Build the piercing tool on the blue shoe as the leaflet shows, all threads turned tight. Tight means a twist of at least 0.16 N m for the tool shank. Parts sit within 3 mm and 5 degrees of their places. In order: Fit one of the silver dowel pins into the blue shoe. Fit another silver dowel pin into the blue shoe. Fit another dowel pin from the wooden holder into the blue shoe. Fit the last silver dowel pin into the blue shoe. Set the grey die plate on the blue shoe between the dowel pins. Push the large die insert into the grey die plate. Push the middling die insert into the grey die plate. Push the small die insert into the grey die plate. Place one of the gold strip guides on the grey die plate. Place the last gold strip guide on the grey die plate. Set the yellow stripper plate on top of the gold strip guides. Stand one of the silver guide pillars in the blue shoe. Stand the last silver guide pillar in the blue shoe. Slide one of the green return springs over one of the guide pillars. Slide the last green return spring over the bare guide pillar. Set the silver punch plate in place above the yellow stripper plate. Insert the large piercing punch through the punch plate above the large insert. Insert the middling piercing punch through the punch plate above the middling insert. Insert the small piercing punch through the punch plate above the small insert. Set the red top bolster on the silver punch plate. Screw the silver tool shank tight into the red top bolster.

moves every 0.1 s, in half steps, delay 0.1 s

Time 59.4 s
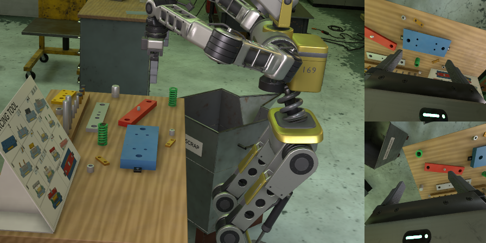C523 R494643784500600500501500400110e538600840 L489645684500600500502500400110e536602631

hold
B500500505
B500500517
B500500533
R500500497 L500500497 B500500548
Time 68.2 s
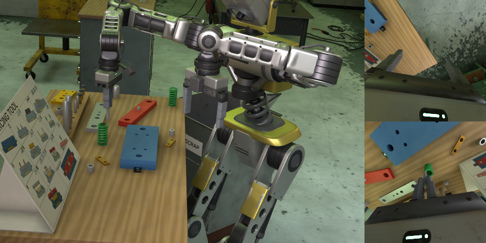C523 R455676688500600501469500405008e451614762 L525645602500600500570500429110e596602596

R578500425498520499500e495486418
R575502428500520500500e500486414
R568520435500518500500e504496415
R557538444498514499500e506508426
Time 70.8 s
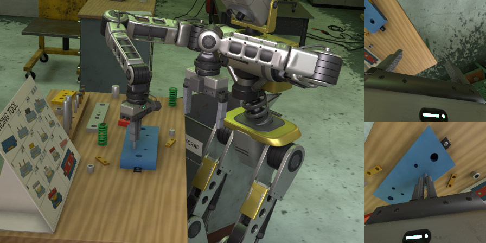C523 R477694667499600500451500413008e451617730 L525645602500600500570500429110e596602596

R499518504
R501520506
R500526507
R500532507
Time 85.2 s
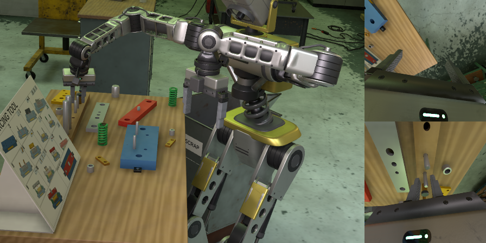C523 R418696747493597525404500473026e463625790 L525645602500600500570500429110e596602596

hold
R500500500500500500474
hold
hold
hold
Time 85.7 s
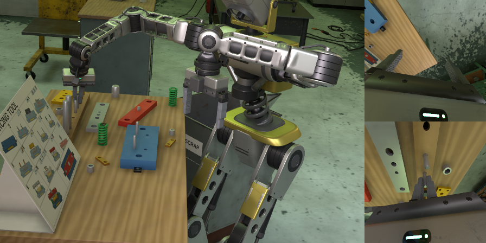C523 R418696747493597525404500473009e463625790 L525645602500600500570500429110e596602596

R500498500
R500488500
R500476500
R501458498
R508446496
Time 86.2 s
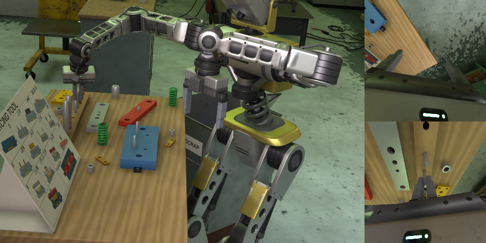C523 R418693747493597525404500473008e464625791 L525645602500600500570500429110e596602596

R527444480
R549454461
R570470447
R580482439e487484481 Le500502500
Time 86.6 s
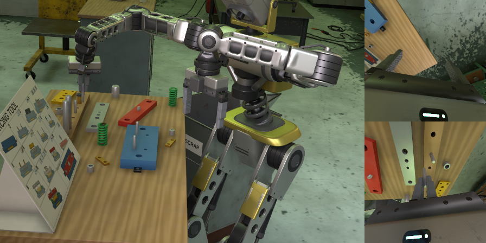C523 R425682741492597524404499473008e464624791 L525645602500600500570500429110e596602596

R585488435
R583488434
R586492434
R586492434
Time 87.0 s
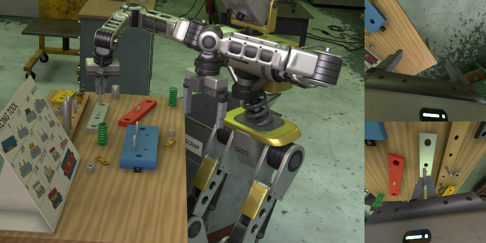C523 R443679728492597525404499473008e461621786 L525645602500600500570500429110e596602596

R586490434
R586490434e472466426
R586490434
R586488434
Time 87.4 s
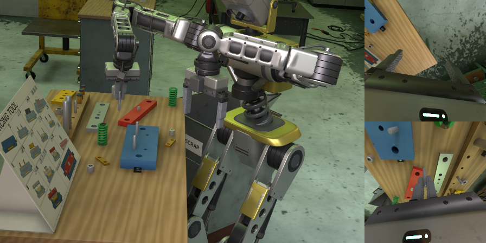C523 R462677714492596525404499473008e455616773 L525645602500600500570500429110e596602596

R586490434
R583496434
R573520442e493488402
R560544454e498502413
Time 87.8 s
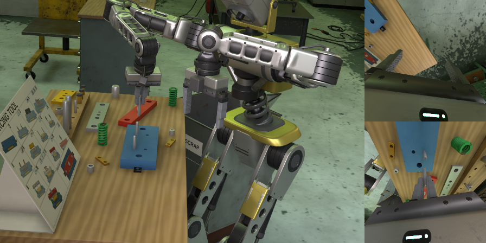C523 R479676700492596525404499473008e451610752 L525645602500600500570500429110e596602596

R534556473
R513552489
R501536498
R498518499
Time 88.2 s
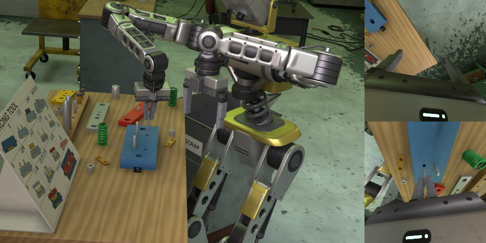C523 R486687696493597525404500473008e450612739 L525645602500600500570500429110e596602596

R498508499
hold
hold
R500500500
hold
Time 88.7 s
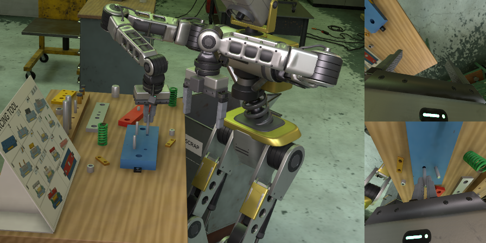C523 R486688696493597525404500473008e450614738 L525645602500600500570500429110e596602596

hold
R500504500
R501506498
R501510498
R500512500498500499500
R500514500
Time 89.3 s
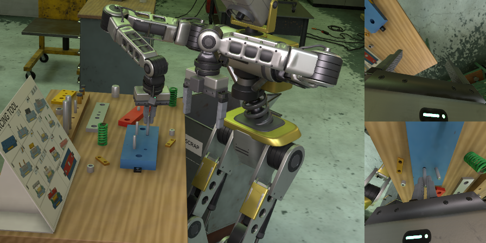C523 R486690695493597525404500473008e450615738 L525645602500600500570500429110e596602596

R500516500
R500522500
R500524500
R499526502
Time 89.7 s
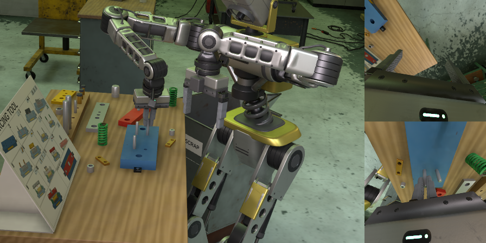C523 R486692695493597524404500473008e450616738 L525645602500600500570500429110e596602596

R499526504
R499526504
R499526504
R499524504
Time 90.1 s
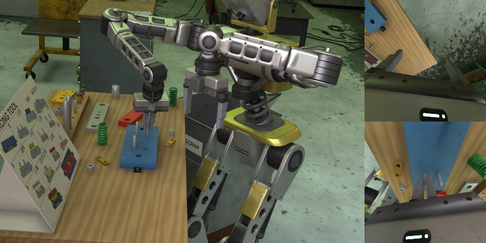C523 R486695696493597524404500473008e450618738 L525645602500600500570500429110e596602596

R499528504501500498500
hold
hold
R500516503
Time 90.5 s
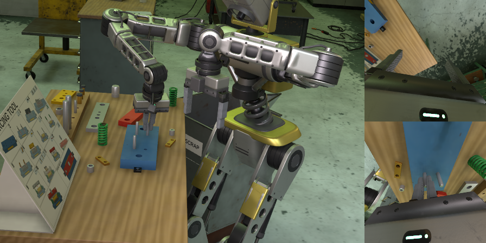C523 R486695696493597524404499473008e450618737 L526645602500600500570500429110e596602595

R500506500501500498510
R500502500
R500502500
hold
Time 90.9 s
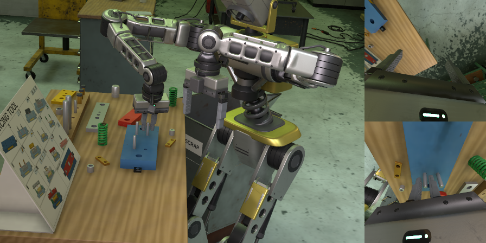C523 R486696695493597525404500473018e450618737 L525646602500600500570500429110e596603596

R500498500
R500488500
R498472499e502478504
R497448500
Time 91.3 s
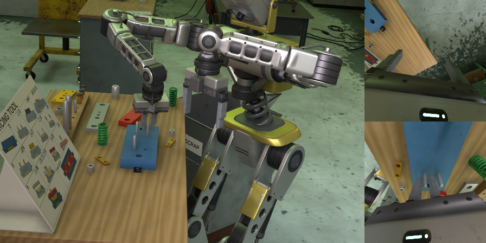C523 R486695696493597525404500473018e450618737 L525645602500600500570500429110e596602596

R491432506498502499500
R465442522496504499500
R437462536493506500500
R419482548491508499500
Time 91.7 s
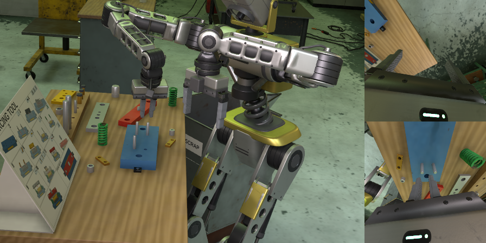C523 R482683697494597523403500474018e450612745 L525645602500600500570500429110e596602596

R414494552491510499500
R410500554491510499500
R409500553491510499500
R407498554493510500500
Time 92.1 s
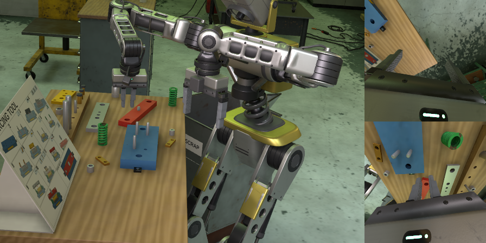C523 R465681708497599517402500481018e453616769 L525645602500600500570500429110e596602596

R409498553492510501507
R410498554490510500500
R410498554490510500500
R409498553491510499500
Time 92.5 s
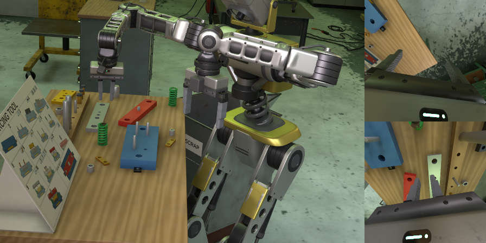C523 R445680719498599510401500488025e460621784 L525645602500600500570500429110e596602596

R410500551491510499500
R415502550490510500500
R423506546492508501500
R446520531494506501500
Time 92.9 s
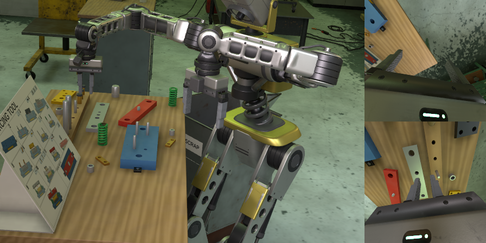C523 R426680730500600503400500496025e464624790 L525645602500600500570500429110e596602596

R470532515
R488530506
R497518500
R501508498
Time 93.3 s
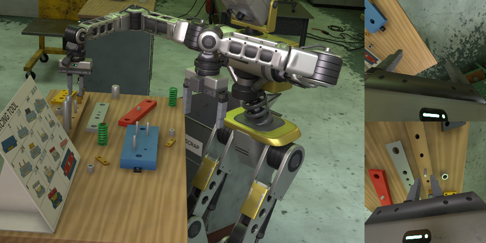C523 R418685735500600500400500498025e464624791 L525645602500600500570500429110e596602596

R501504498
hold
hold
hold
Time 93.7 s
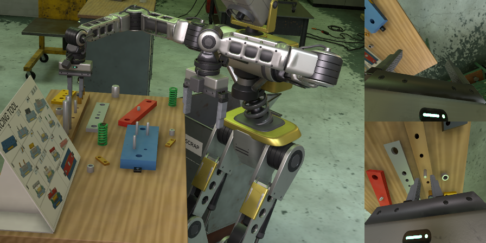C523 R418686735500600500400500498025e464625790 L525645602500600500570500429110e596602596

R500512500
R501524498498502499500
R501536498
R500542500
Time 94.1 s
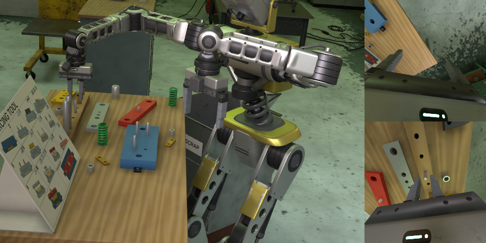C523 R418690735500600499400500499025e464625790 L525645602500600500570500429110e596602596

R498534499
R500518500
R500506500
R500504500
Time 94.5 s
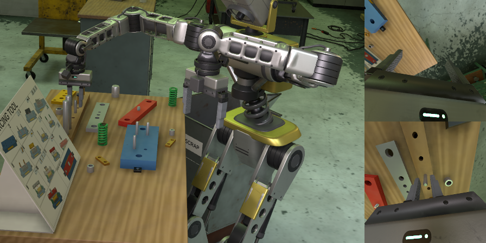C523 R418696735500600500400500499025e463625789 L525645602500600500570500429110e596602596

hold
hold
R500500500500500500474
hold
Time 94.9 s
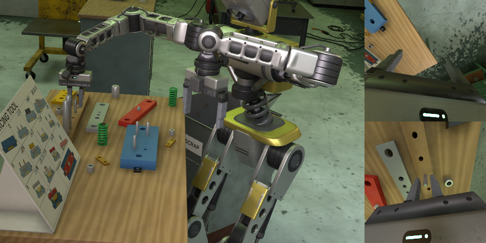C523 R418696735500600499400500499025e463625789 L525645602500600500570500429110e596602596

hold
hold
R500498500
R500488500
R500474500
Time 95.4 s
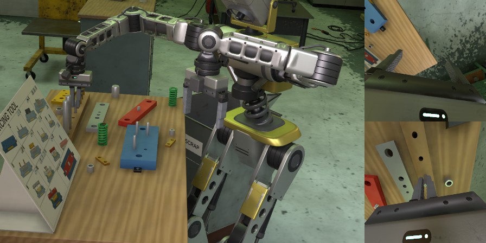C523 R418696735500600500400500499008e463625789 L525645602500600500570500429110e596602596

R503454500
R507442493
R529448469
R553462447
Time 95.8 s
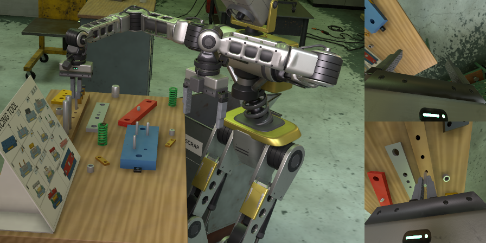C523 R420686733500600499400500499008e464625790 L525645602500600500570500429110e596602596

R569480431
R576492424
R580498422
R579498419e473484451
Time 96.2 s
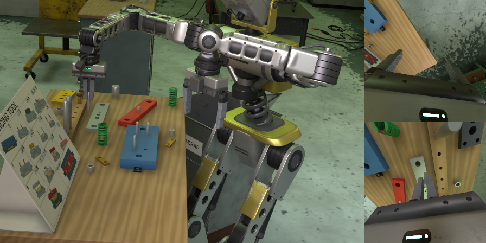C523 R434682719500600500400500499008e461624787 L525645602500600500570500429110e596602596

R579498419e471480445
R579498419e470480435
R581500420e472480426
R580498422e473486420
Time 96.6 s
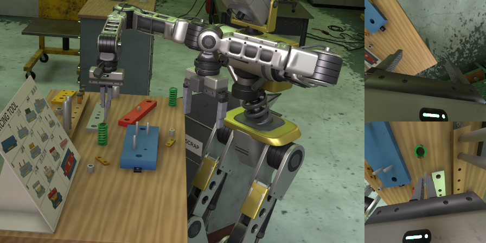C523 R451682701500600500400500499008e455620775 L525646602500600500570500429110e596602595

R578496421e476486412
R579498419e482486401
R579498419e489482399
R580498422
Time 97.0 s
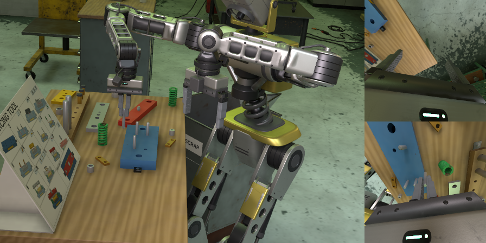C523 R468681685500600500400500499008e450616756 L525645602500600500570500429110e596602596

R576498424
R569504431500498500500
R549522451
R528536471
